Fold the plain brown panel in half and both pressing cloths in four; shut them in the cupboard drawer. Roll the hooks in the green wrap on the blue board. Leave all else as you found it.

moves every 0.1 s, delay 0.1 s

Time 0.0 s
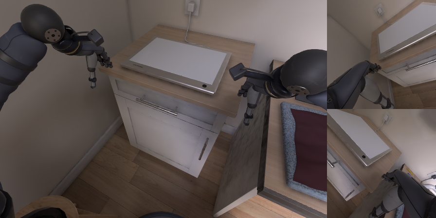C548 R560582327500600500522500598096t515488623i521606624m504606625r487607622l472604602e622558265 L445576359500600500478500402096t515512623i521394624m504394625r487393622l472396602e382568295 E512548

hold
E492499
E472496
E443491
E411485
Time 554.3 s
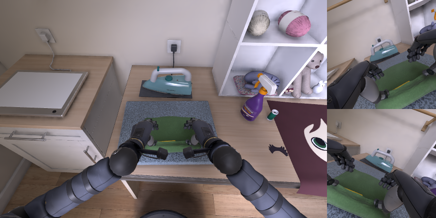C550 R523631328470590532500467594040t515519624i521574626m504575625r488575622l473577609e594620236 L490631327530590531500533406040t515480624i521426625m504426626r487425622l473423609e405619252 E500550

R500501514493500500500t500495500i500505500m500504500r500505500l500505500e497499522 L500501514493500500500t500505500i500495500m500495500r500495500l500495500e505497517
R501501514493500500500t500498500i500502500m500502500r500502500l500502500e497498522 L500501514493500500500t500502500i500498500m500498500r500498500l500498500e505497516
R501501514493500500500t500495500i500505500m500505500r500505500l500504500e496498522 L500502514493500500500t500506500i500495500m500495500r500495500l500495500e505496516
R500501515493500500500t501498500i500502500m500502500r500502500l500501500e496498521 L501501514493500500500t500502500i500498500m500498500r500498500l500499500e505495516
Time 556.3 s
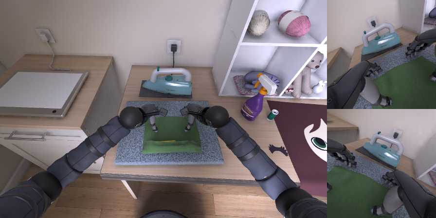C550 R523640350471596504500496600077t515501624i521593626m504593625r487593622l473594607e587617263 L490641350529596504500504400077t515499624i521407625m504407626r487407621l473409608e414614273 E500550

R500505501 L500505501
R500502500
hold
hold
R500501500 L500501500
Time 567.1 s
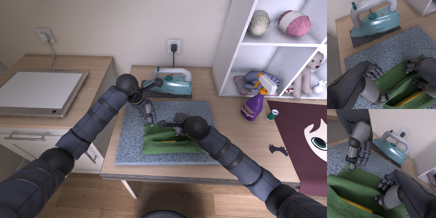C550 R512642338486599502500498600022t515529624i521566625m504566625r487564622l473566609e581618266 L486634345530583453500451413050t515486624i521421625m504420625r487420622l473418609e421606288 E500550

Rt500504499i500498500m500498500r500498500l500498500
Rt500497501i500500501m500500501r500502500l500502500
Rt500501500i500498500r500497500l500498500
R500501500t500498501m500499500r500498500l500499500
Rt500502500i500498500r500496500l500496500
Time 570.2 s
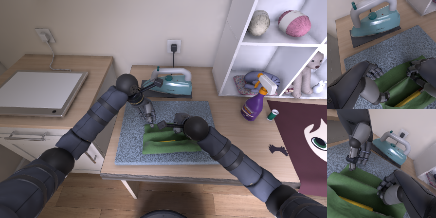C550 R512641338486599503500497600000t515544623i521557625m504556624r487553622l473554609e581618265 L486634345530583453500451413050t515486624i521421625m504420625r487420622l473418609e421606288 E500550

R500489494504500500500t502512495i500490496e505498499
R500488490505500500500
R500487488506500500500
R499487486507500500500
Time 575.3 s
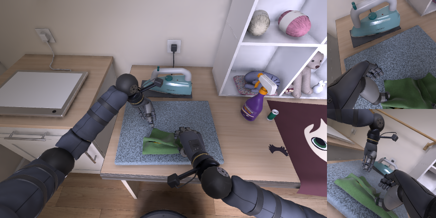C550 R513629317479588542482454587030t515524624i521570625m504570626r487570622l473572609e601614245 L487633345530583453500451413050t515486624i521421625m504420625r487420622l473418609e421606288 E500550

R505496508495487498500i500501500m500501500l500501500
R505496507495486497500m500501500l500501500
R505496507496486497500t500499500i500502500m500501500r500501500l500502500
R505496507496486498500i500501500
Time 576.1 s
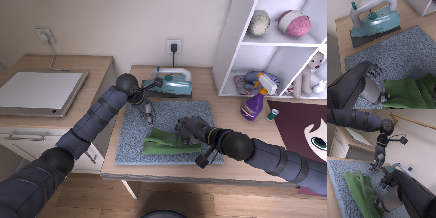C550 R517626323473594521445467577035t515522624i521572625m504572626r487573622l473574609e617593261 L486633345529583453500451413050t515486624i521421625m504420625r487420622l473418609e421606288 E500550

R502500508497485496500t500499500i500501500m500501500r500501500
R502501509498485496500
R502501508498485496500m500501500l500501500
R502501508498485496500
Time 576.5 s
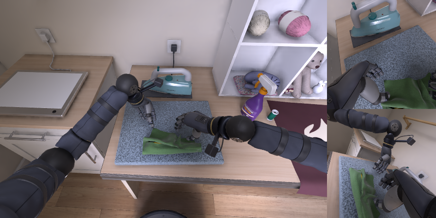C550 R518626326476596511428474564037t515521624i521573625m504573626r487574622l473575609e619583269 L486634345529583453500451413050t515486624i521421625m504420625r487420622l473418609e421606288 E500550

R501501508497486496500t500499500i500501500m500501500r500501500
R501501508497486496500
R501501508498485496500l500501500
R501501508498485496500
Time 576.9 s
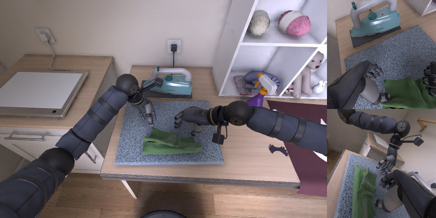C550 R519627329480598503415481548038t514520624i521574625m504574626r487574622l473576609e618576276 L486634345529583453500451413050t515486624i521421625m504420625r487420622l473418609e421606288 E500550

R501501507498486496500t501499500
R500501504499491497500
R500500501
hold
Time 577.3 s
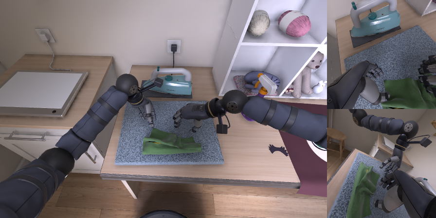C550 R519627331485599498407486534039t515519624i521574625m504574626r487574622l473577609e615574281 L487634345529583453500451413050t515486624i521421625m504420625r487420622l473418609e421606287 E500550

hold
R500500500
hold
R499503500498499500500t500502500i500499500m500499500r500498500l500497500
R498506501496497499500t500508499i500496499m500497499
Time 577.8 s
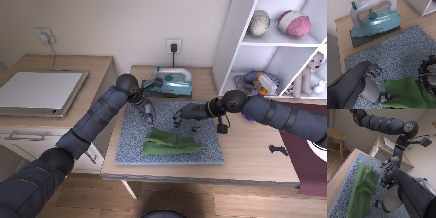C550 R519627332485599498407486534039t515519624i521574625m504574626r487574622l473577609e615575282 L486634345530583453500451413050t515486624i521421625m504420625r487420622l473418609e421606288 E500550

R497508501494495499500t500505500i500495500m500495500r500495500l500496500
R497509502493494499500t500501500i500499500m500499500l500497500
R497509501493495499500t500504500i500498500m500498500r500495500l500495500
R497509501493495499500t500503500i500496500m500496500
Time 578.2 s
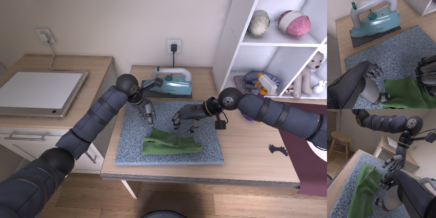C550 R519630332486598489405490529030t515524624i521570625m504570625r487570622l473573609e611576285 L486634345529583453500451413050t515486624i521421625m504420625r487420622l473418609e421606288 E500550

R497510501493495499500m500495500r500495500l500495500
R497510501493495499500t500503500i500496500m500495500
R498510500494496499500i500496500m500496500
R498510500i500499500m500499500
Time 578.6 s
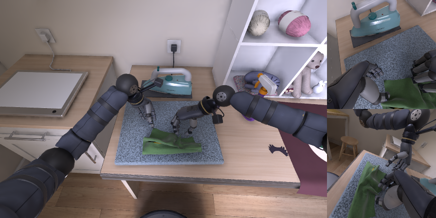C550 R517634332489597478403494523023t515528624i521566625m504566625r487565622l473567609e606579289 L486634345529583453500451413050t515486624i521421625m504420625r487420622l473418609e421606288 E500550

R499512499498499499500t500507498i500497499m500498499r500499500l500499500
R499512499t499500500i499500500m500499500e496501503
R499509500499500499500t500505499i500497499m500498499
R500504501t501509498i500494499m500497499
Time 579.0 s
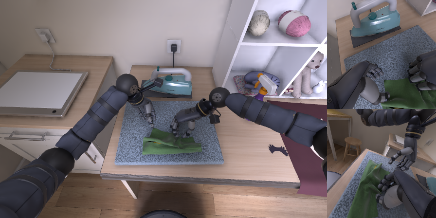C550 R517639331490596474402496521015t515532623i521563625m504563625r487563622l473566609e603580290 L486634345529583453500451413050t515486624i521421625m504420625r487420622l473418609e421606288 E500550

Rt500499500i500501500m500499500
Rt500502500i500499500m500499500r500495500l499495500
Rt499494502i500503501m500502501r501500500l499500500
Rr500501500l500501500
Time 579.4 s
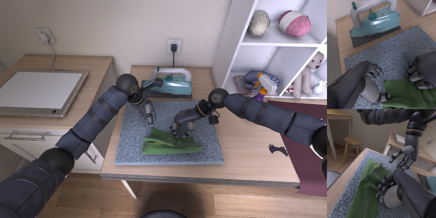C550 R517640332491596474402497521011t515535623i521561624m504561625r487562622l473565609e603580291 L486634345529583453500451413050t515486624i521421625m504420625r487420622l473418609e421606288 E500550

R500500499t500499501i500499501m500499501r500501500l500500499
R499502498t500503500i500499500m500499500r500499500l500498500
R499503498t500501500i500498500m500498500
Rt500505499i500497499m500498499r500494500l500494500
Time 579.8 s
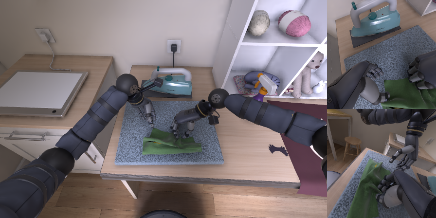C550 R517641331491596474402497521012t515533624i521561625m504561626r488562622l472564609e603580290 L486634345530583453500451413050t515486624i521421625m504420625r487420622l473418609e421606288 E500550

Rt500499500i500499500m500499500r500499500l500499500
Rt500503500i500496500m500495500r500496500l500495500
R500500499t500502501r500495500l500495500
Ri500496500m500495500l500494500
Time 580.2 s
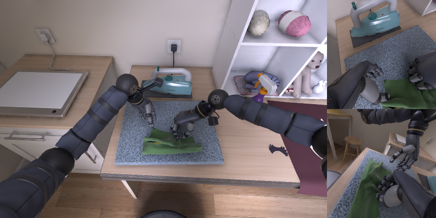C550 R517641331491596474402497521008t515535624i521559625m504559625r488559622l472560609e603581290 L486634345530583453500451413050t515486624i521421625m504420625r487420622l473418609e421606288 E500550

Rt500504500i500496500m500495500r500494500l500494500
Rt500505500i500496500m500495500r500494500l500494500
Rt500505500i500496500m500495500r500494500
Rt500506500i500495500m500494500l501497500
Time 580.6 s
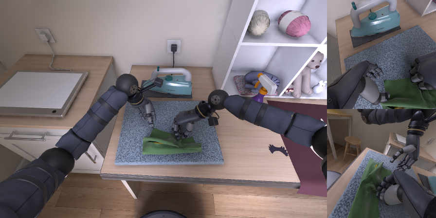C550 R517641331491596474402497521000t515539625i521554625m504552626r487551622l472552610e603581290 L486634345529583453500451413050t515486624i521421625m504420625r487420622l473418609e421606288 E500550

Rt500507499i500494499
Rm500498499
Rt501512496i499493497m500495497
Rt501519493i498490496m501494496
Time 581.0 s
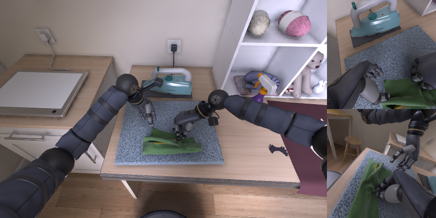C550 R517641331491596474402497521000t515539626i522552626m504550627r488547622l473549610e603581290 L486634345530583453500451413050t515486624i521421625m504420625r487420622l473418609e421606288 E500550

Rt502523491i498488495m501492496
hold
hold
Rt502522492
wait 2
R501495502502500500500
